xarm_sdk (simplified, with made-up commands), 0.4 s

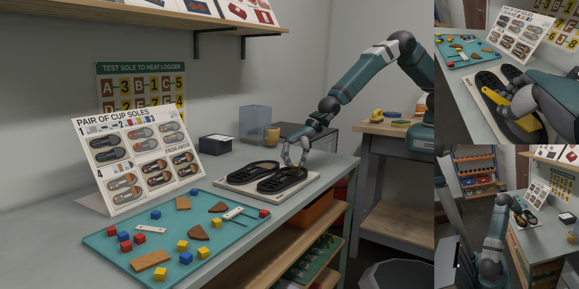R 396 609 80, -23 37 -90, 89 45 -4, 16, tips 14 32 124, 24 62 125, 6 63 124. Base. Camera -62 1590 422, 62 -75 -25, -77 -64 0
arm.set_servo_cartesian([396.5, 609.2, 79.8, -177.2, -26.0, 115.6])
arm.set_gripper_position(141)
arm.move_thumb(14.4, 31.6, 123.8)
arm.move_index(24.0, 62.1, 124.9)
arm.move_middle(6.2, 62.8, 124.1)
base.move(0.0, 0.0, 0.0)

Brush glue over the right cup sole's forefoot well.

arm.set_servo_cartesian([372.3, 637.1, 78.8, -177.3, -26.0, 118.3])
arm.set_gripper_position(7)
arm.move_thumb(15.4, 46.7, 118.8)
arm.move_index(23.0, 56.2, 122.9)
arm.move_middle(5.3, 53.8, 121.1)
base.move(0.1, 0.0, 0.0)
